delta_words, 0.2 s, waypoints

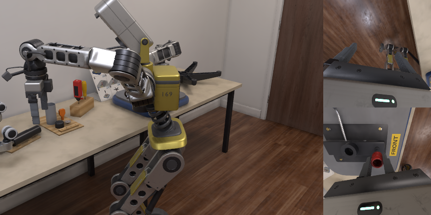R 5 679 2153, 0 100 0, 88 0 -48, 30. L -387 442 1011, 0 100 0, -10 0 99, 110. Base. Camera 1528, 1 38 93, 100 -2 0

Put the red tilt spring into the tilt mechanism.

R left 1 down 22 away 1 tipaway 0 close 10 L right 0 B500500500
